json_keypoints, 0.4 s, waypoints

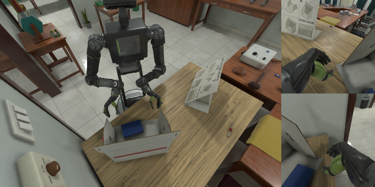R 426 -214 94, 68 10 -72, 9 -99 -5, 46, tips 15 16 125, 21 77 126, 4 77 126, -13 78 121, -27 80 109. L 440 110 80, 65 -16 -74, -14 -99 9, 27, tips 15 -26 124, 21 -68 125, 4 -68 125, -12 -68 122, -27 -70 110. Base. Camera 907 -75 939, -59 10 -80, 22 97 -5
{"right": {"points": [344.4, -225.9, 181.1, 423.3, -181.3, 95.7, 429.2, -247.2, 92.4], "thumb": [14.6, 16.3, 124.6], "index": [21.3, 77.5, 125.8], "middle": [3.7, 77.5, 125.6], "ring": [-12.8, 77.9, 121.5], "little": [-27.4, 80.0, 109.0]}, "left": {"points": [361.7, 129.0, 169.4, 436.7, 86.8, 82.6, 443.2, 133.2, 78.3], "thumb": [14.9, -26.0, 124.3], "index": [21.1, -68.3, 125.1], "middle": [3.9, -67.9, 124.7], "ring": [-12.3, -68.2, 121.7], "little": [-27.3, -69.8, 109.5]}, "base": [0.0, 0.0, 0.000]}

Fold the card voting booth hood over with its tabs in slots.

{"right": {"points": [381.6, -190.3, 250.5, 456.8, -151.0, 156.3, 480.2, -226.1, 179.2], "thumb": [14.5, 7.8, 124.7], "index": [21.3, 86.1, 125.9], "middle": [3.7, 86.1, 125.6], "ring": [-12.8, 86.3, 121.5], "little": [-27.4, 87.2, 109.0]}, "left": {"points": [362.4, 129.4, 169.1, 437.3, 87.2, 82.2, 443.8, 133.5, 77.9], "thumb": [14.8, -26.1, 124.3], "index": [21.0, -68.3, 125.0], "middle": [3.9, -67.7, 124.7], "little": [-27.8, -69.4, 109.2]}, "base": [0.0, 0.1, 0.000]}
